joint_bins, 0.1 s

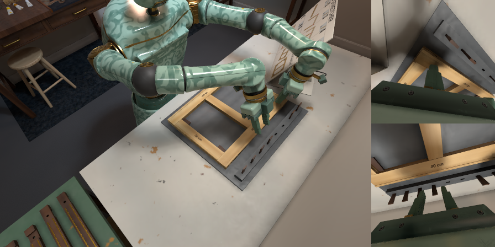R joints 129 5 -107 64 -112 84 -145, 716 -21 93, 42 1 -91, 0 100 1, 40. L joints 114 16 -88 43 -119 122 12, 687 160 50, -16 -17 -97, 44 -90 9, 0. Torso joints 130. Base. Camera 835 -447 688, -44 36 -82, 70 71 -7

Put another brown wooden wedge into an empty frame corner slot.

128 128 128 128 128 128 128 93 128 128 128 128 128 128 128 1 128 128 128 128
